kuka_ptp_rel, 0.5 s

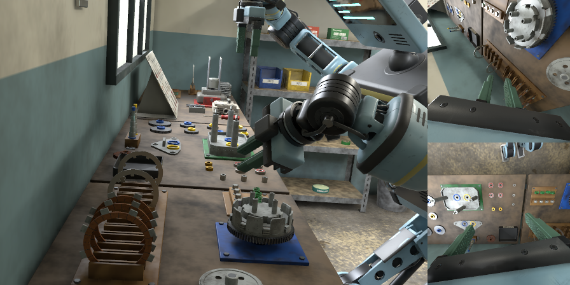R joints 169 49 -97 93 -58 115 -131, 458 -295 362, 0 0 -100, 0 100 0, 110. L joints 106 53 -49 83 107 -72 25, 644 271 205, 36 -71 -60, 17 68 -71, 24. Torso joints 288. Base. Camera 946 1064 434, -28 -93 -24, -96 27 8

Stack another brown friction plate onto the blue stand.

L: PTP_REL {A1 8.79, A2 -6.51, A3 -8.53, A4 -5.36, A5 -18.03, A6 1.22, A7 -2.81}
